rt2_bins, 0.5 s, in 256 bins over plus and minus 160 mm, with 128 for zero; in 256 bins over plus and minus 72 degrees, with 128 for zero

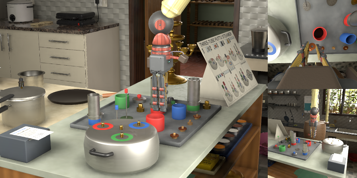R 530 206 118, -1 -1 -100, 9 -100 1, 27. Base. Camera -154 1505 571, 50 -82 -26, -85 -52 -1

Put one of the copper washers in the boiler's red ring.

0 156 218 149 128 128 128 219 128 128 128
